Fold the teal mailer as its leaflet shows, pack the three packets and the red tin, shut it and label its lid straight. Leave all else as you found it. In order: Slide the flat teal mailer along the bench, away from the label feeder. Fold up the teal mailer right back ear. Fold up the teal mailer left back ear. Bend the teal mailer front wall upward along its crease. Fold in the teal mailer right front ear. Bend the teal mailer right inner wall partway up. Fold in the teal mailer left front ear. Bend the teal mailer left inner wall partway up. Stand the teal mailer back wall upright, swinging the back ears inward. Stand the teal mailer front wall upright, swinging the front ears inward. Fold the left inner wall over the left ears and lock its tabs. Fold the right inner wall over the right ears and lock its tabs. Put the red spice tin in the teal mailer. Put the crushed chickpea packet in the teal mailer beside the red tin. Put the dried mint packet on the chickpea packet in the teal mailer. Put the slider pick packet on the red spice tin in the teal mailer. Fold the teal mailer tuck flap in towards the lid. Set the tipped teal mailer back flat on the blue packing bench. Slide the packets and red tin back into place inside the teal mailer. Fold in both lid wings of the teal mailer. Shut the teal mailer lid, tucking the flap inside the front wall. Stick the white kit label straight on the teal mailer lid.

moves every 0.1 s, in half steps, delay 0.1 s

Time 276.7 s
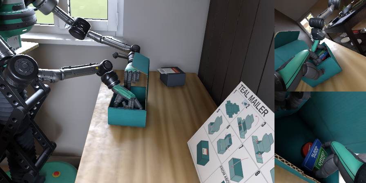C525 R497638483498594466600500492092t515494624i524601625m506602625r490541566l478539560e409579446 L497628529496590457506544590007t515465624i523444625m506443625r490457556l478458551e428572595

Rt500502501i500497501m501500500
Rt500508501i499495500m501500500l501500499
Rt500513502i499494501m500498501r500500497l501500497
Rt500515501i499493501m500495500
Rt501514502i500492502r500500497l501500497
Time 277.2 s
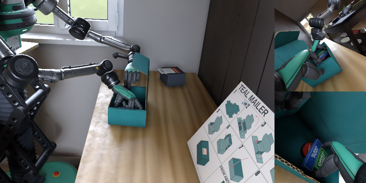C525 R497638483498594466600500492091t515495624i524601625m506601625r490541565l479539559e409579446 L497628529496590457506544590007t515465624i523444625m506443625r490457556l478458551e428572595

Rr500500497l501500497
Rt501512502m500495501
Rr500500497l500500498
Rr499500497l500500498
R505500504
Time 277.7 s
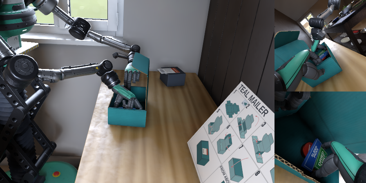C525 R497638483498594466600499492090t515496625i524600625m506601626r491540560l479539555e409579446 L497628529496590457506544590007t515465624i523444625m506443625r490457556l478458551e428572595

R510498507r500501497l500501498
R512498516
R511498520
R507498525r499501499l500501499
R504498526
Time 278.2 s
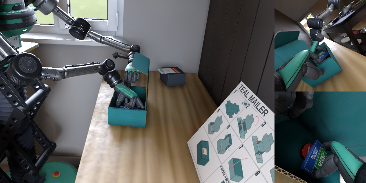C525 R500638486498594466600500492089t515495625i524600625m506600626r490541557l479540552e411578449 L497628529496590457506544590007t515465625i523444625m506444625r490457556l478458551e428572595

R501500523
R501500517r500501499l500501499
R501500511
hold
hold
